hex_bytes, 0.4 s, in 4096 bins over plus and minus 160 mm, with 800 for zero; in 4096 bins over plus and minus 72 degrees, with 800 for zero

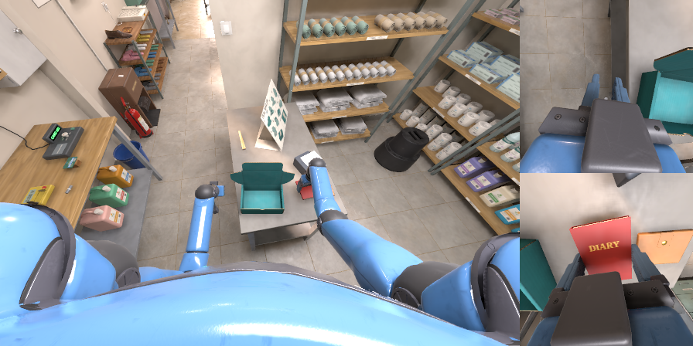R 266 881 464, 0 100 1, 97 0 25, 84. L -217 815 422, 0 85 53, 100 0 0, 26. Base. Camera 929, 0 84 54, 100 0 0

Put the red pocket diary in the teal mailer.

7F87FE77F80080080034F800800800800800800B7F800800800
